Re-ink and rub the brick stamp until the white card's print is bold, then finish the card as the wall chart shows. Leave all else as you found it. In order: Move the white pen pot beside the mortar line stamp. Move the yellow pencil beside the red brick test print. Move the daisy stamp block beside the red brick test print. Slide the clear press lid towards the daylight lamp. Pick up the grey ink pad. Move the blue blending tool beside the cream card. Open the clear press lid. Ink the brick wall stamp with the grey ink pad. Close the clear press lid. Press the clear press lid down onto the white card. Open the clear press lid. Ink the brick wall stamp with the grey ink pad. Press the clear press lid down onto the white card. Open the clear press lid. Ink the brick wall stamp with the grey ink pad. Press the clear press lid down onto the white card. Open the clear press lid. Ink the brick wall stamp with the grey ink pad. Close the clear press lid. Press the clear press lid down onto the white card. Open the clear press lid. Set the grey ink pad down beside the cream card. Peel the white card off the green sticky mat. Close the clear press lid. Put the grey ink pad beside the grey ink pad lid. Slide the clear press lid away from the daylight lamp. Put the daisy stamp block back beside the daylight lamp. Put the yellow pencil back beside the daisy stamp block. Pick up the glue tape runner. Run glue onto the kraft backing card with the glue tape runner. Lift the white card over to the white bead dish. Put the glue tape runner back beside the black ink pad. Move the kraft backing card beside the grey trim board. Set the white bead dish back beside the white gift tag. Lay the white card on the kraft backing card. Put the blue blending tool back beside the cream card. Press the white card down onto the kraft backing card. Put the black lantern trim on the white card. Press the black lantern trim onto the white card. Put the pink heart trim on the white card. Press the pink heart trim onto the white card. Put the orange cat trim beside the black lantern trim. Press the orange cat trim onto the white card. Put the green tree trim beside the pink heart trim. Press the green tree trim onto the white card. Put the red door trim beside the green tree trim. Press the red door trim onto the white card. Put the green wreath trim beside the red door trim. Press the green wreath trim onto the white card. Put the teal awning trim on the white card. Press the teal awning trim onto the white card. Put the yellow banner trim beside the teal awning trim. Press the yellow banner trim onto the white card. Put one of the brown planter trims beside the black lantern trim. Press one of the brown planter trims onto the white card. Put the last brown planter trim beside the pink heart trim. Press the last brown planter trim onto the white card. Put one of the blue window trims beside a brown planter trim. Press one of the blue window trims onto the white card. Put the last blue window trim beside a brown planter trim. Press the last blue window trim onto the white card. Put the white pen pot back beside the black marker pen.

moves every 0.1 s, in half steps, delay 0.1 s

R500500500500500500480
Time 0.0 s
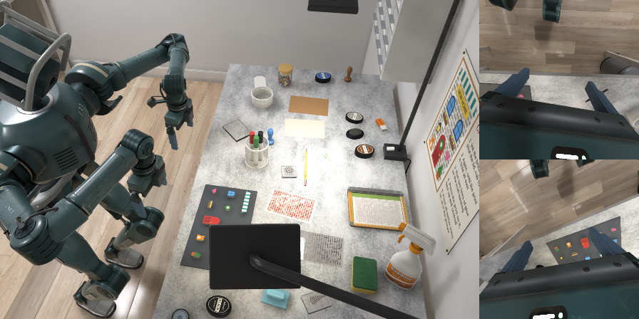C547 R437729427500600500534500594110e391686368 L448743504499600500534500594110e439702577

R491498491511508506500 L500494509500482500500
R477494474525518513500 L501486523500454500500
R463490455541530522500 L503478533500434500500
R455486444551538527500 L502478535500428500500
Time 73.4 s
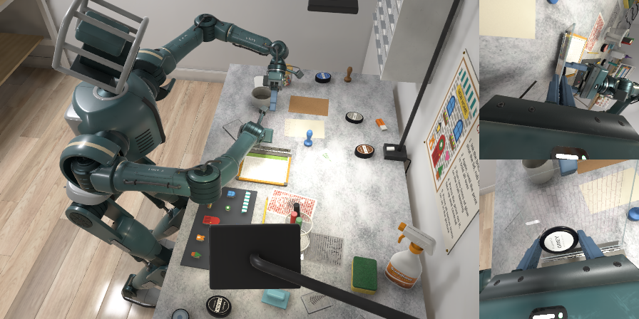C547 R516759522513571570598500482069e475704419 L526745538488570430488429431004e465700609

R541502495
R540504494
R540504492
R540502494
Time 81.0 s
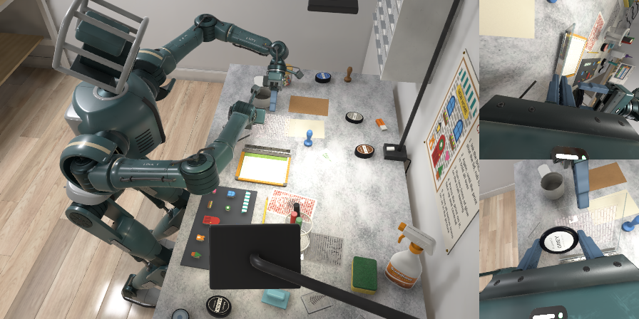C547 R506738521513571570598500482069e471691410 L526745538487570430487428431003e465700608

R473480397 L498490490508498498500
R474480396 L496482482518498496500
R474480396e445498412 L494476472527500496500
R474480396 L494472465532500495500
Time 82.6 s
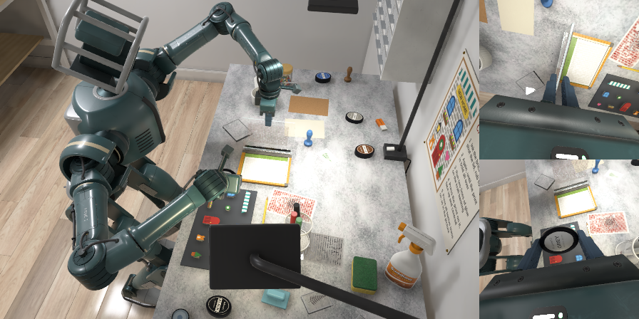C547 R487722436513571569598500482069e416698358 L520734508502599512483513402012e486670565

R496496478 L493508462538500493500
L495510468537500495514
L495510470535500494500
L495512468538500493512
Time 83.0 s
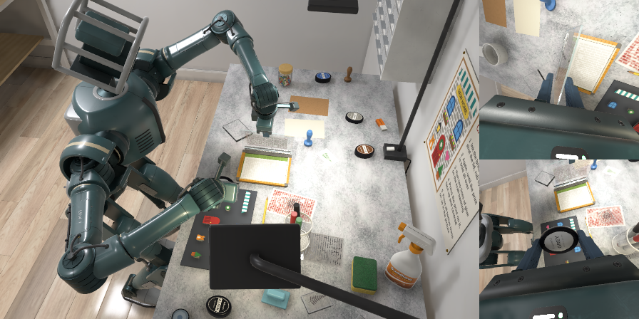C547 R486721432513571569598500482069e415698357 L519736500506592539484539409030e488668544

L493514467538500493500
L493516467535500494500
L492524464523500494500
L493534462511500497500
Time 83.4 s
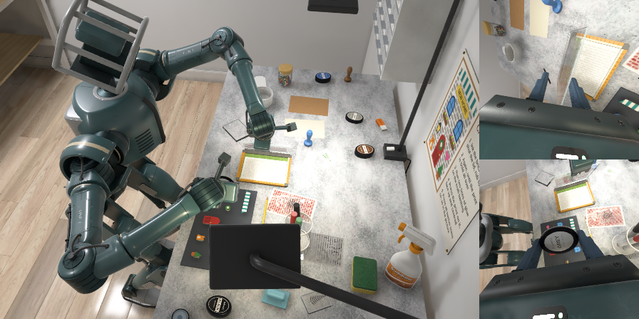C547 R486721432513571569598500482069e415698357 L518739493510578561486562423040e487673524

L494540465500500500500
L494544469493500501500
L494546472487500502500
L497550476485500503500
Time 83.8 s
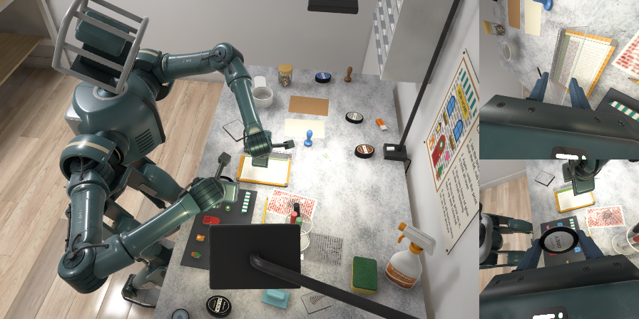C547 R486721432513571569598500482069e415698357 L516748486511579561487562422041e488679519

L497552480485500503500
L497552485486500501500
L497550489486500501500
L499546493487500502500
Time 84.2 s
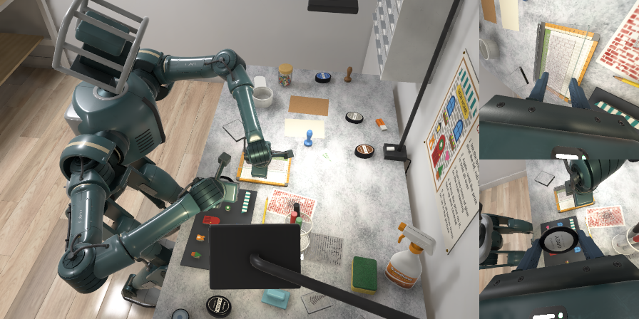C547 R486721432513571569598500482069e415698357 L516759481509585552486553416041e490684520

L500536496489500503500
L500526496
L500518496
L498512495498502499500
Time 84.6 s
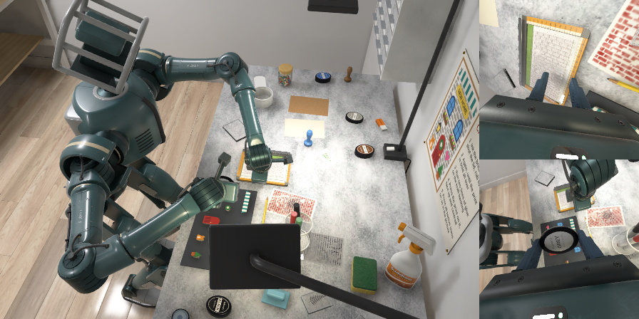C547 R486721432513571569598500482069e415698357 L516766480508588547485547413040e491688520

hold
L499502497500500500500
L499502497
L498504495
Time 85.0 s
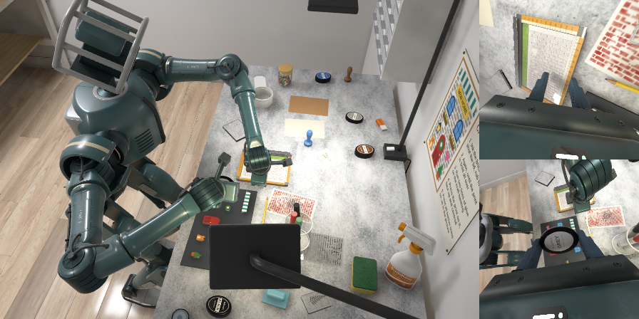C547 R486721432513571569598500482069e415698357 L516767480508588546485547413041e491688520

L498502495
L499500493
L498500490
L498496492500500500540
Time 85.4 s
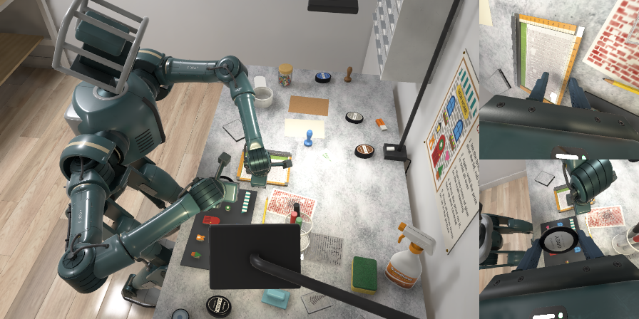C547 R486721432513571569598500482069e415698357 L515767478508588546485547413040e491689518

L496476498500500500540
L495458504497500501540
L489468517485500503533e504458548
L482488529473500504500e513464577
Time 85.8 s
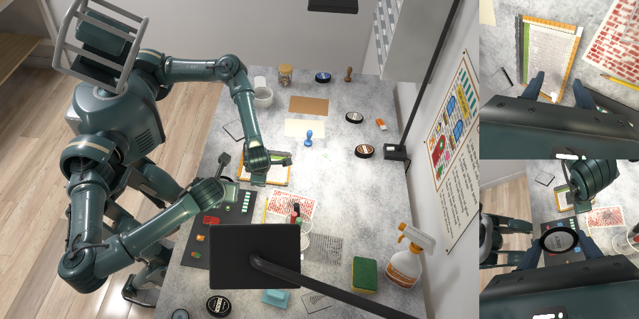C547 R486721432513571569598500482069e415698357 L514762478508589545484545412065e491684522

L478504538468500505500
L477508540467500507500
L475510539467500507500
L475508539467500507500
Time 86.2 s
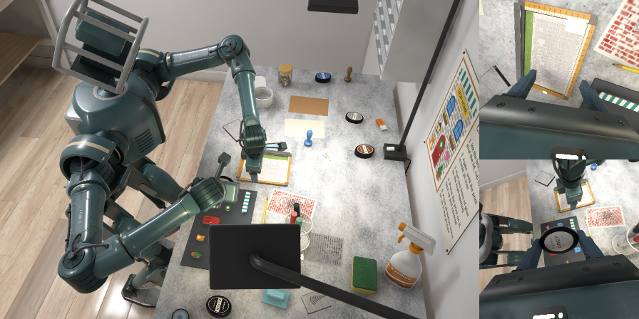C547 R486721432513571569598500482069e415698357 L509763486504597523483523404085e494680544

L476510537469500506500
L479512532472500506500
L485520519482500504500
L495524509
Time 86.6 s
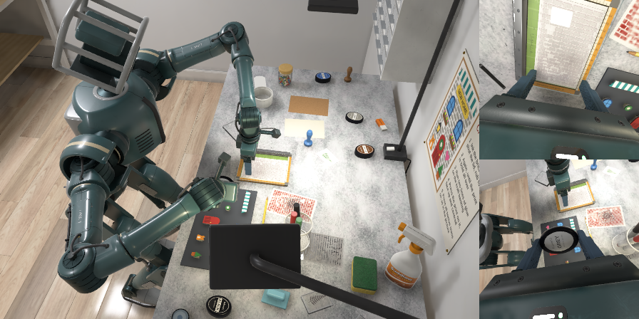C547 R486721432513571569598500482069e415698357 L504765493501600501483501401085e493683562

L499518502
hold
hold
hold
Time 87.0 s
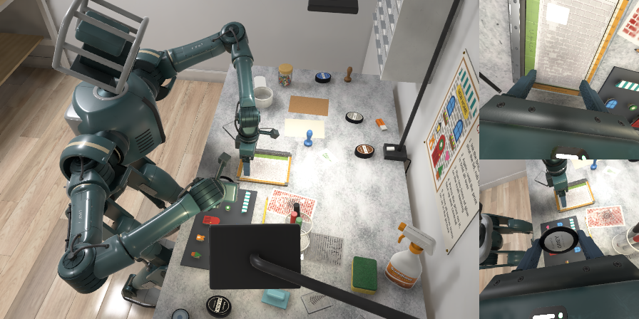C547 R486721432513571569598500482069e415698357 L504768493500600500483500401085e493684562

L500514500
L500524500
L500524500
L500526500500500500460
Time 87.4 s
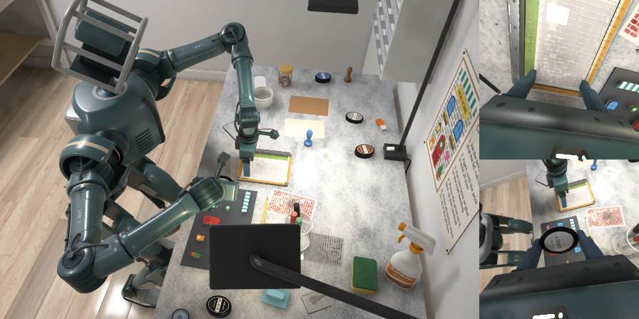C547 R486721432513571569598500482069e415698357 L504769493501600500483500402085e493684561

L499526502499500502460
L499526502499500502460
L499526502500500500460
L499526502500500500464
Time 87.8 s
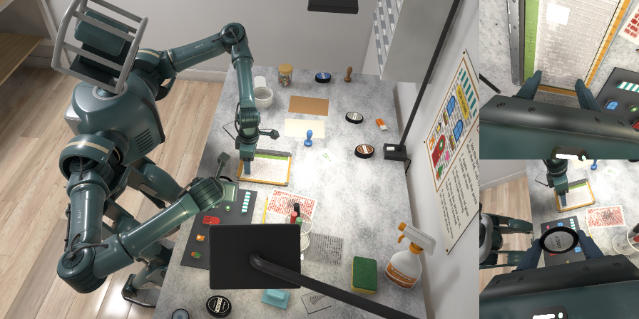C547 R486721432513571569598500482069e415698357 L504769493500600500483500402057e493684561

hold
hold
hold
L499524502
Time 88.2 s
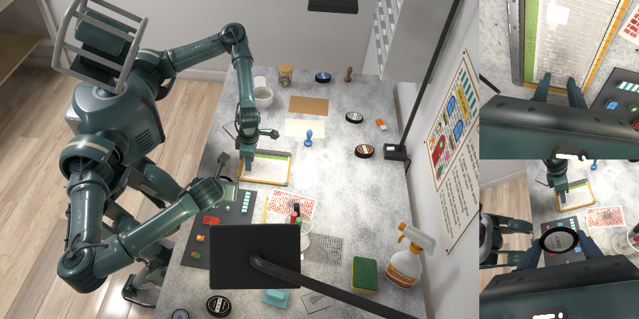C547 R486721432513571569598500482069e415698357 L504769493500600500483500402032e493684561

L499510502
L499496502500500500540
L504488502500500500540
L510482498500500500540
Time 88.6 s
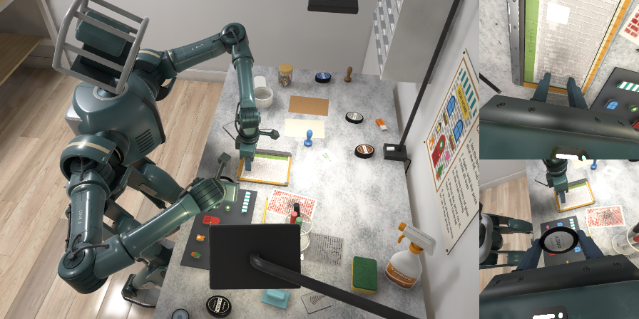C547 R486721432513571569598500482069e415698357 L504768494500600500483500402042e493684562

L528488494500500500540
L540494492500500500534
L540502494e503502486
L531506494
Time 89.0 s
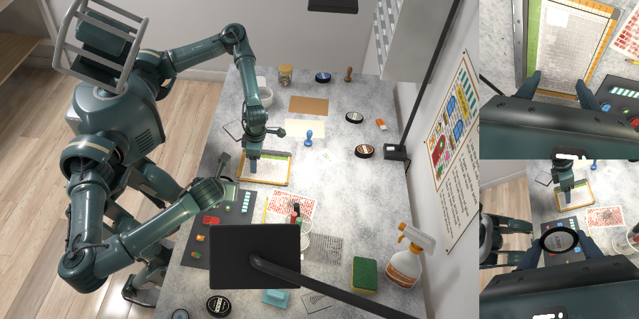C547 R486721432513571569598500482069e415698357 L511766492499600500483500402078e493684560

L518512496
L507516499
L500522500
L500524500
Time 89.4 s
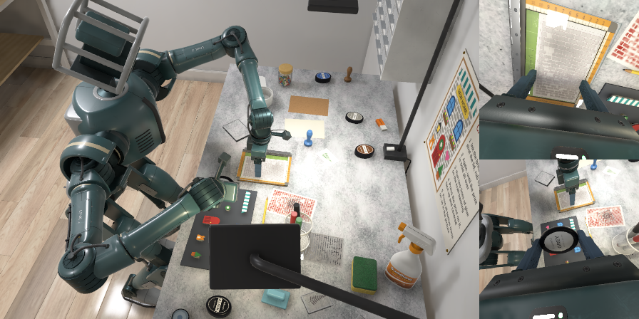C547 R486721432513571569598500482069e415698357 L514769492500600500483500402084e494686559

L500522500
L500524500500500500460
L500526500500500500460
L500526500500500500460
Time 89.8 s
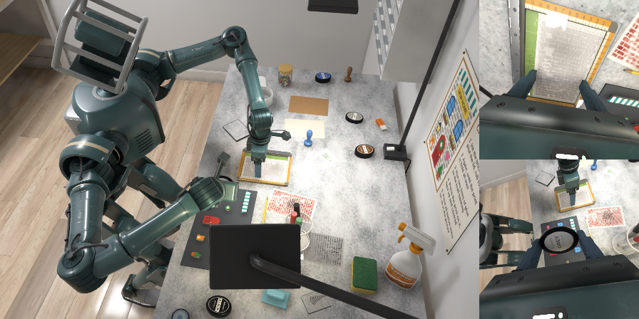C547 R486721432513571569598500482069e415698357 L514769492500600500483500402084e494686559

hold
hold
hold
L500526504500500500460
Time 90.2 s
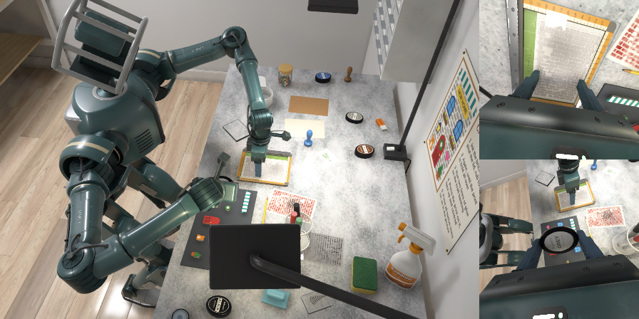C547 R486721432513571569598500482069e415698357 L514769492500600500483500402065e494686558

L499526502500500500465
hold
hold
hold
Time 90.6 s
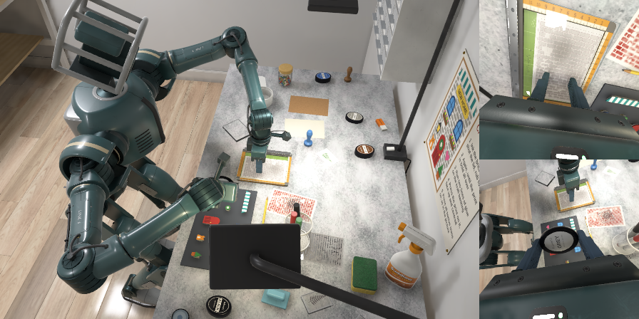C547 R486721432513571569598500482069e415698357 L514769492500600500482500402032e494686558

hold
L499522502
L499510502
L499494502500500500540
